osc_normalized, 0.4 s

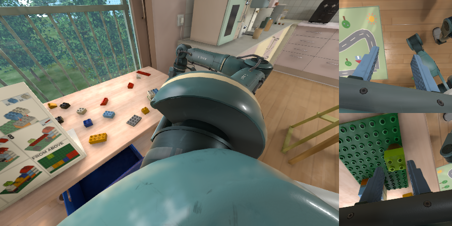R 213 -604 62, 17 20 -97, -78 62 -1, 39. L 392 186 221, 0 0 -100, -66 -75 -1, 54. Base. Head -71 45. Camera 56 -77 434, 23 -67 -71, -95 -32 0

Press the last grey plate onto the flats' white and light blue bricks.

[0.250, 0.421, 0.058, -0.100, 0.074, 0.251, -0.13, 0.000, 0.000, 0.000, 0.000, 0.000, 0.000, 0.01, 0.000, 0.000, 0.000, 0.000, 0.000]
